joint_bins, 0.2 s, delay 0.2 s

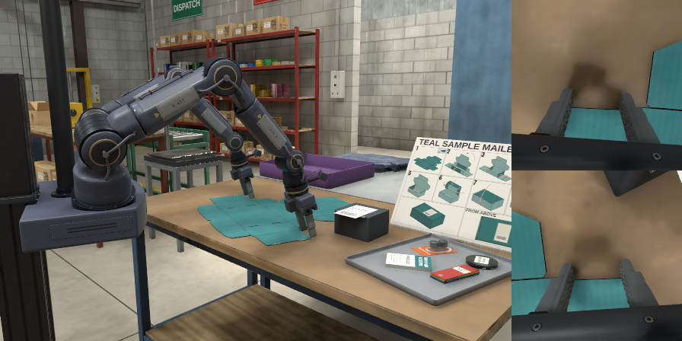R joints -6 63 -16 76 -11 26 7, 627 -209 15, 26 0 -97, 0 -100 0, 49. L joints 9 60 -5 75 -26 28 8, 625 283 15, 26 0 -96, 1 -100 0, 50. Torso joints 564. Base. Camera 22 -1326 443, 36 91 -19, 93 -37 -2

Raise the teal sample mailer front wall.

123 119 123 155 127 111 131 114 124 118 119 154 125 111 133 116 128 128 128 128
